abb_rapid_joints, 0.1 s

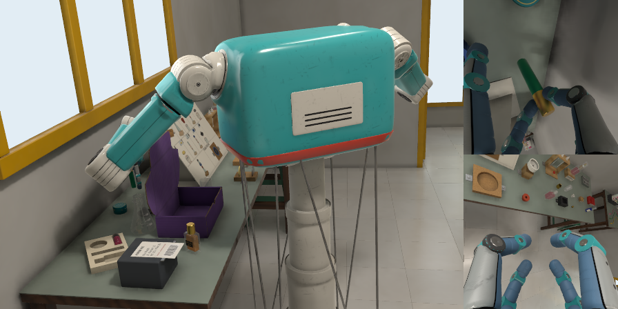R joints 32 49 -10 123 43 -86 109, 526 -299 349, 74 15 -66, 32 -94 14, 36, tips 0 -24 123, 25 0 123, 0 25 123, -25 0 123. L joints 8 48 -15 108 29 -66 -49, 491 416 125, 62 6 -79, -18 98 -7, 11, tips 0 12 122, 80 0 120, 0 -12 123, -84 0 118. Torso joints 559. Base. Camera -1189 592 685, 90 -29 -31, -33 -94 -8
T_ROB_R: MoveAbsJ [32.0,48.6,-10.2,122.6,43.1,-86.3,109.4], vmax, fine, tool0;
T_ROB_R: g_MoveTo 35.8;
T_ROB_R: Set_thumb [0.0,-24.4,122.9];
T_ROB_R: Set_index [24.8,0.0,122.6];
T_ROB_R: Set_middle [0.0,24.8,122.8];
T_ROB_R: Set_ring [-25.1,0.0,122.8];
T_ROB_L: MoveAbsJ [8.2,48.2,-14.7,107.9,28.8,-65.7,-49.4], vmax, fine, tool0;
T_ROB_L: g_MoveTo 10.8;
T_ROB_L: Set_thumb [0.0,12.1,122.1];
T_ROB_L: Set_index [80.2,0.0,120.1];
T_ROB_L: Set_middle [0.0,-12.1,122.5];
T_ROB_L: Set_ring [-83.6,0.0,118.5];
Set_torso [559.0];
Set_base [0.0,0.0,0.0];

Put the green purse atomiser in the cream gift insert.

T_ROB_R: MoveAbsJ [32.0,48.6,-10.1,122.7,43.1,-86.3,109.5], vmax, fine, tool0;
T_ROB_R: g_MoveTo 35.9;
T_ROB_R: Set_thumb [0.0,-24.3,122.9];
T_ROB_R: Set_index [24.7,0.0,122.7];
T_ROB_R: Set_middle [0.0,25.2,122.7];
T_ROB_R: Set_ring [-25.5,0.0,122.6];
T_ROB_L: MoveAbsJ [2.2,48.4,-7.7,119.5,30.5,-74.4,-39.7], vmax, fine, tool0;
T_ROB_L: g_MoveTo 0.0;
T_ROB_L: Set_thumb [0.0,2.2,116.8];
T_ROB_L: Set_index [79.9,0.0,120.3];
T_ROB_L: Set_middle [0.0,2.1,115.1];
T_ROB_L: Set_ring [-84.1,0.0,118.4];
